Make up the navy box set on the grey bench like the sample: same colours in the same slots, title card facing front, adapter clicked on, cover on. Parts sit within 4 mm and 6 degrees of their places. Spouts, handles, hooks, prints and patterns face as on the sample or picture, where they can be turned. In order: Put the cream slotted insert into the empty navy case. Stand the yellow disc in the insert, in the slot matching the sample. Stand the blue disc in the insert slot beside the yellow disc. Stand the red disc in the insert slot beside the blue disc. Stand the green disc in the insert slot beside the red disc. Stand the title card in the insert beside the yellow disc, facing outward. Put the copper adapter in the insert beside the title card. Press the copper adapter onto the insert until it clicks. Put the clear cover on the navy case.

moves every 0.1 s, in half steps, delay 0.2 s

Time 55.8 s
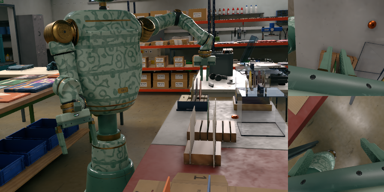C512 R442604516519596478425499433110e424581593 L580577679498600501597502476018e553493740

L488502394
L488502396
L488502396
L488502394
L488504396500502498500
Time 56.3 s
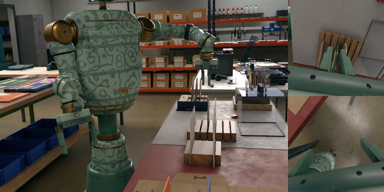C512 R442604516519596478425499433110e424581593 L577577650499600500597501477018e568515722

L490514410e524544414
L493524430
L495530456
L497530478
L499520494
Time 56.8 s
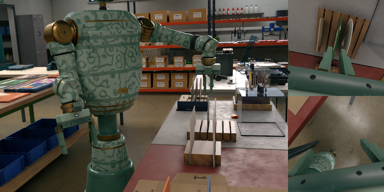C512 R442604515519596478426499433110e424582593 L574582628499600501597501476018e573528701

hold
hold
hold
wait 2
L498518500
L500536500
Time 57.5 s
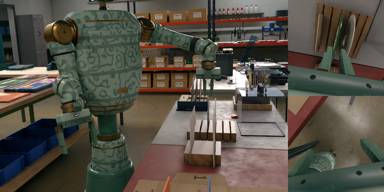C512 R442604516519596478426499433110e424582593 L574585627500600500597500476018e573529700

L500540502
L500536502
L498522500
hold
hold
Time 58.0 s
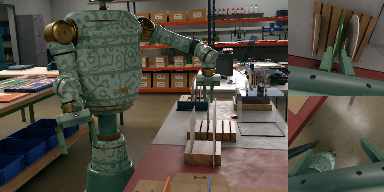C512 R442604516519596478426499433110e424582593 L574594627499600500597501476018e571533700

L500498500500500498482
hold
hold
hold
L500496502
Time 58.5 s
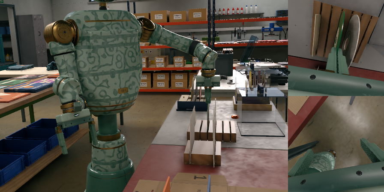C512 R442604516519596478426499433110e424582593 L574594627500600500597500476001e571533700

L500480502
L498458500
L499442502
L500432506
L501436520500498502500
L506450540
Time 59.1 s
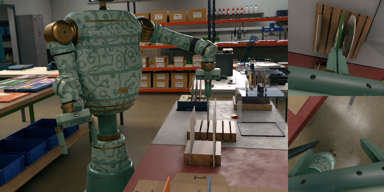C512 R442604515519596478426499433110e424582593 L574582628500600500597499476001e573528701

L511470567
L514486591
L515494603
L514496608
L514498608500500502500
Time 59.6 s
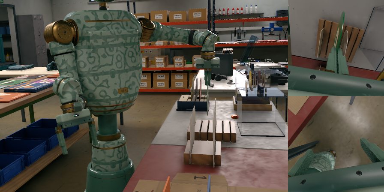C512 R442604516519596478426499433110e424582592 L577575648500600500597500477001e569515720

L516498605
L516498605
L516496607
L516496607
L516498607
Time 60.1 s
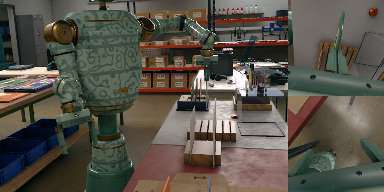C512 R442604516519596478426499433110e424582593 L582574677499600500597501477001e554494739

L516498607
L516498605500500502500e449472527
L516498605e453484526
L516498605
L514498608
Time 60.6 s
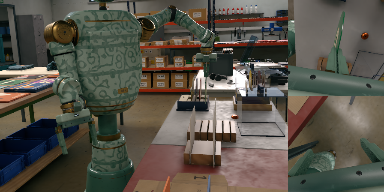C512 R442604516519596478426499433110e424582592 L587574706498600500597502477001e539483747

L514498608
L516496605
L516498605
L516498605
L515498603
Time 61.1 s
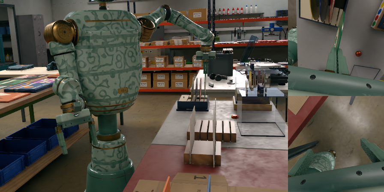C512 R442604516519596478426499433110e424581593 L591573736497600500597503476001e531482751

L514504598502502501500
L513512585
L509520560
L506524532
L503516512
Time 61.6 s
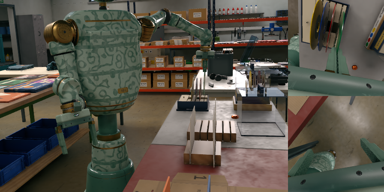C512 R442604516519596478426499433110e424581593 L595576760496600500597504476001e532488753

hold
hold
hold
L500500500
L500504500
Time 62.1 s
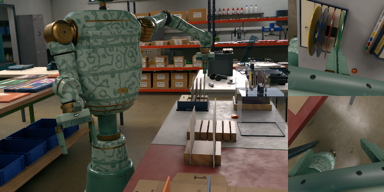C512 R442604516519596478426499433110e424581593 L595578761497600501597504476001e533490753

L500508500
L500510500
L500510500
L500510500
L498510500
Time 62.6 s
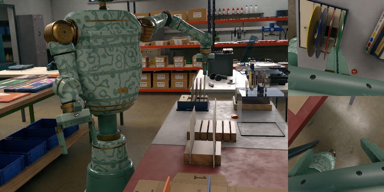C512 R442604516519596478426499433110e424581593 L595580761497600501597503476001e534491752

L498510500
L500510498
L500510498
L500510500
L500510500
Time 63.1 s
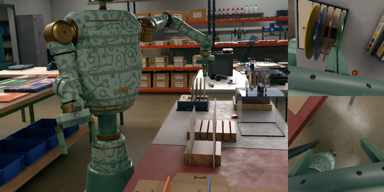C512 R442604516519596478426499433110e424581593 L595583761497600501597503476001e535492752

L500510500
L498510500
L498510500
L500510500
L500510500
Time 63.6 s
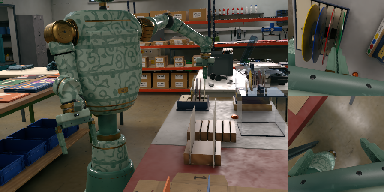C512 R442604516519596478426499433110e424581593 L595586761497600501597503476001e536493752

L498510500
L498510500
L500510500
L500508500
L500504500
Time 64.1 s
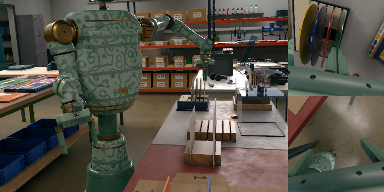C512 R442604516519596478426499433110e424581593 L595590761497600501597503476001e537495752

L500498500
hold
hold
L498500500
hold
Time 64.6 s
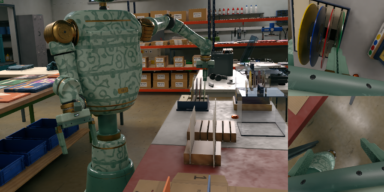C512 R442604516519596478426499433110e424581593 L595590761497600501597503476001e537495751

hold
L500500500500500500517
hold
hold
hold
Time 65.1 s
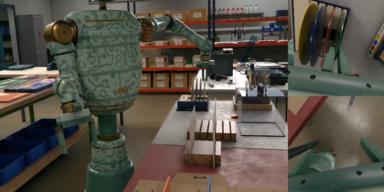C512 R442604516519596478426499433110e424581593 L595590761497600501597503476018e537495751

L498488500
L500470500
L499452496
L500440490
L502448475502500500500
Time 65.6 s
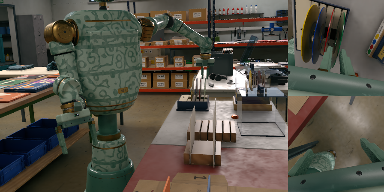C512 R442604516519596478425499433110e424581593 L595584761497600501597503476018e535492752

L507468453506500499500
L508488432508500498500
L509502413510500498500
L509512403510500498500
L506514400510500498500
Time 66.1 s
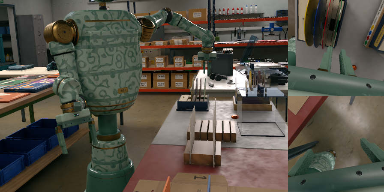C512 R442604516519596478425499433110e424581593 L597577746499600507597503476018e535485750

L503514398509500496500e536508481
L499514397511500495500e538516480
L495514398512500497500e544524477
L494514401510500498500
L489514400510500498500
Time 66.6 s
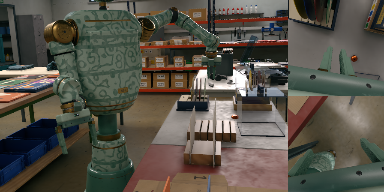C512 R442604516519596478425499433110e424581593 L597581718502598518597502476018e546487744

L486514401512498497500
L482514402512498497500
L480514402509500496500
L474514403509500496500
L470514402512500497500
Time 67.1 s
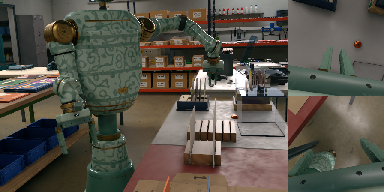C512 R442604516519596478425499433110e424581593 L593585691506596527597501476018e559501734

L468514405512500497500
L466514405512500497500
L462512406510500498500e533562416
L459512409507500496500e527550411
L455514410507500496500
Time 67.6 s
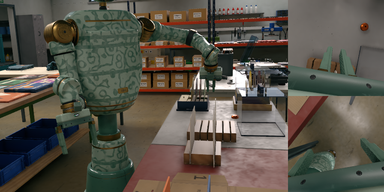C512 R442604516519596478425499433110e424581593 L584589665508593537597501477018e570522715

L449516412
L447514412
L446514415500500500500
L444514415
L440514416
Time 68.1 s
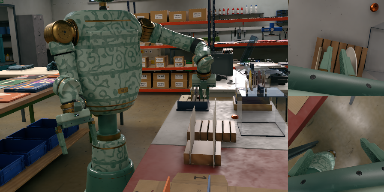C512 R442604516519596478425499433110e424581593 L570593640510591540597500476018e574532689

L442520424e486526417
L451528436e479532431
L465534457e478532454
L480534476e480528476
L489526490
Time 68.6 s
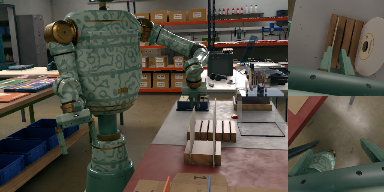C512 R442604515519596478426499433110e424582592 L556599621509591540597500477018e570539669

L498512499
hold
hold
hold
L498518500
L498534500
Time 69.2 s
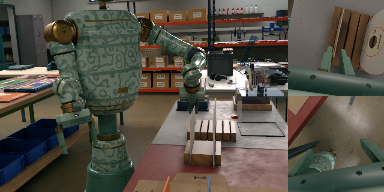C512 R442604516519596478425499433110e424581593 L555603620509591540597500477018e568541668

L500538498
L500534498
L498520500
L498506500
hold
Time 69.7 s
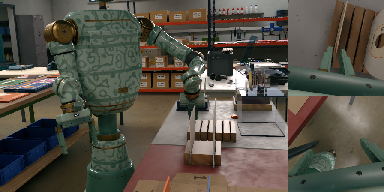C512 R442604515519596478426499433110e424581593 L555611620509591540597501477018e564547667

L500500500500500500482
hold
hold
hold
L499496502
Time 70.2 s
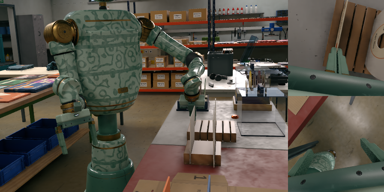C512 R442604515519596478426499433110e424581593 L555612619509591540597500477001e564547667

L499480502
L500460500
L500442500
L501434506
L509438518e524460515
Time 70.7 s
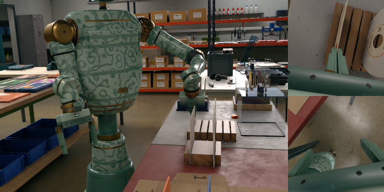C512 R442604516519596478426499433110e424581593 L555604620509591539597500476001e568542667

L520448532
L534468553
L543484574
L545494588
L544496594e500490599
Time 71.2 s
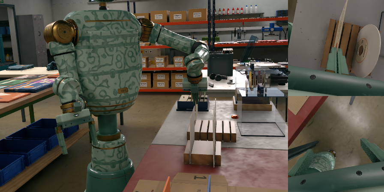C512 R442604515519596478426499433110e424581593 L562592631509591539597500476001e573533680

L537498598
L531498599
L523498601
L513498604
L506498606502500500500
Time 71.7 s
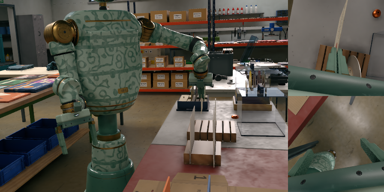C512 R442604515519596478426499433110e424582593 L572592658510591539597500476001e571527707

L497498606504500499500
L489496604
L482496603
L474498603504498501500
L467498601
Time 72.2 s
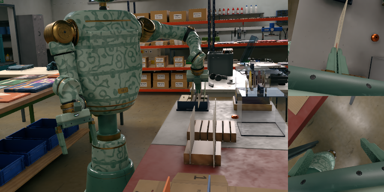C512 R442604516519596478426499433110e424582593 L571591687510591541597500476001e563510730

L463496598504500499500
L460496596
L463498598502500500500
L471496600
L488496602502500500500e453442518
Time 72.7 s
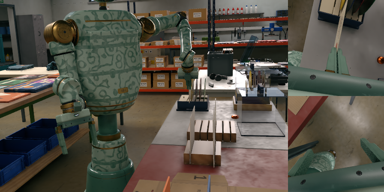C512 R442604516519596478426499433110e424582593 L561591714511589544597500476001e552489740

L505498604504500499500
L517498603
L521498602
L521502594502500500500
L520510580504500499500e491500506
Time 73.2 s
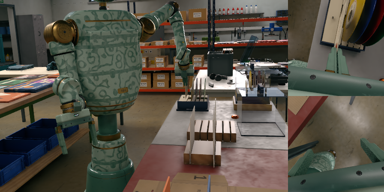C512 R442604516519596478426499433110e424581593 L563591742511588545597500476001e541475743

L514518554
L508524531
L503516512
hold
hold
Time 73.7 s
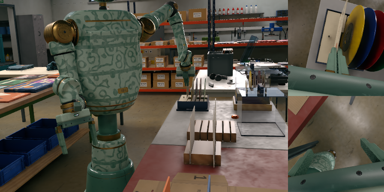C512 R442604516519596478426499433110e424581593 L566595756511588547597500475001e542478744

hold
hold
L502500500
L503504495
L503508495
L501510498
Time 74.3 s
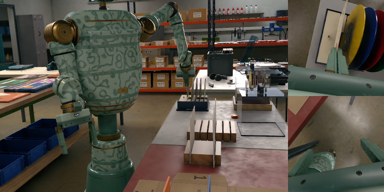C512 R442604516519596478426499433110e424581593 L566595755512588547597500476001e542478744

L500510498
L500510498
L500508498
L500508498498500500500
L500506498
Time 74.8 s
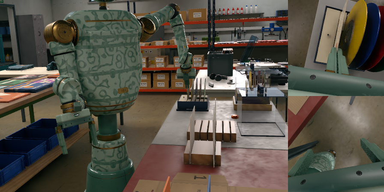C512 R442604516519596478426499433110e424581593 L567598755512588547597500476001e544481744

L500504500496500501500
L499502502496500501500
L499502502496500501500
L500502502496500501500
L501502504496500501500
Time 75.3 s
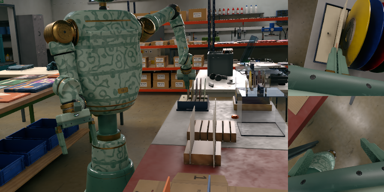C512 R442604516519596478426499433110e424581593 L566600754511589544597500476001e544481744

L501504504496500501500
L500506502496500501500
L500508502
L501510504498500500500
L500510502
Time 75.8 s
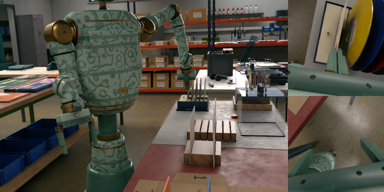C512 R442604516519596478426499433110e424581593 L567601755510591541597500476001e544482744

L498510500
L500510500
L500510500
L500510500
L500510500
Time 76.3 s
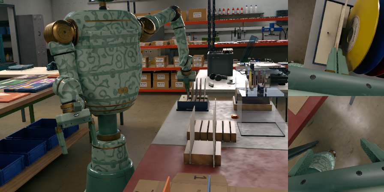C512 R442604516519596478426499433110e424581593 L567604756510591540597500475001e546484743

L500510500
L500510500
L498510500
L498510500
L500508500
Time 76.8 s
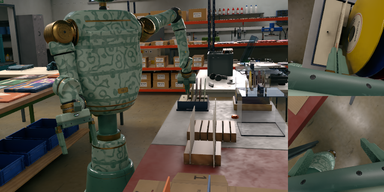C512 R442604516519596478426499433110e424581593 L567607756510591540597500476001e547487743

L500500500
hold
hold
hold
hold
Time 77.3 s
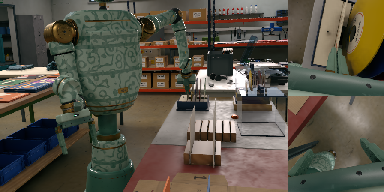C512 R442604516519596478426499433110e424581593 L567608756510591540597500476001e547487743

hold
L500500500500500500513
hold
hold
hold
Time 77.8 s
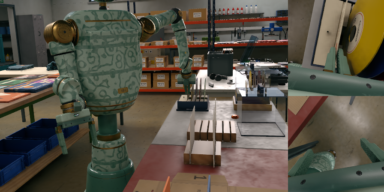C512 R442604516519596478426499433110e424581593 L567608756510591540597500476014e547487743

L500492500
L500472500
L499452496498498500500
L497438486496494501500
L497438470494486500500
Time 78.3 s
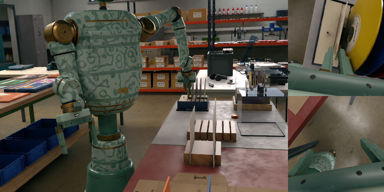C512 R442604516519596478426499433110e424581593 L567602755509591540597500476014e545482743

L496454443490472500500e484464494
L500478418486460501500
L510502401482452500500
L523520395479448499540
L541530401481446497540
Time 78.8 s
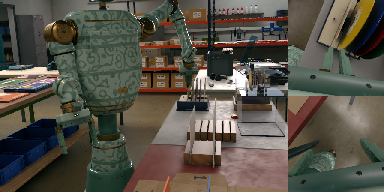C512 R442604516519596478425499433110e424581593 L567593738499595531600499505014e543475741

L558534409481446497540
L573534420482448492517
L584534432483448490500
L591534442483448490500
L597534451484450487500
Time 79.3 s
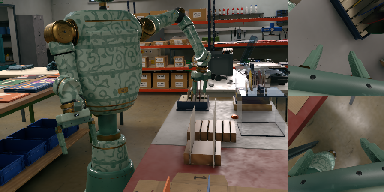C512 R442604516519596478426499433110e424581593 L584602714493599511584500554061e554490738

L600534455486450485500
L600532456487450483500
L600532456491450482500
L594536456493452481500
L584542458494456483500
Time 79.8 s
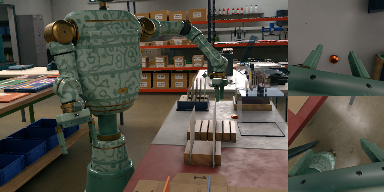C512 R442604516519596478426499433110e424581593 L610611701503600497549501587061e562509731

L567544465496466484500
L540542480500480490500
L519532493500490494500
L506514500
hold
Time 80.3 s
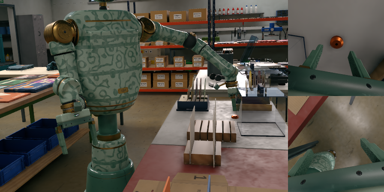C512 R442604515519596478426499433110e424581593 L625622693513599496523501597061e566524722

hold
hold
L496510501
L492522502e502506493
L494530501e503512487
